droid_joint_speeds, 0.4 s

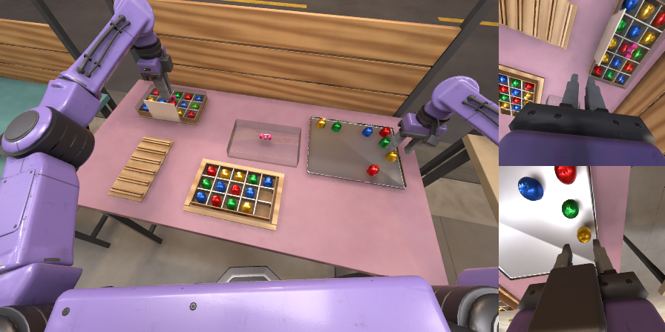R joints 92 74 80 80 -57 -100 51, 510 -510 921, -1 0 -100, -25 -97 0, 42. L joints 92 21 103 41 -56 -125 -32, 672 242 1032, 0 0 -100, 100 -8 0, 17. Torso joints 757. Base. Head -2 58. Camera 119 -3 1459, 53 -2 -85, -3 -100 0

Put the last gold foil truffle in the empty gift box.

[-0.22, -0.01, 0.24, -0.04, -0.05, -0.02, -0.02, 0.56, -0.03, 0.00, 0.05, 0.00, -0.04, -0.01, 0.01, 0.82, 0.005, 0.000, 0.000, 0.000, 0.00, 0.00]
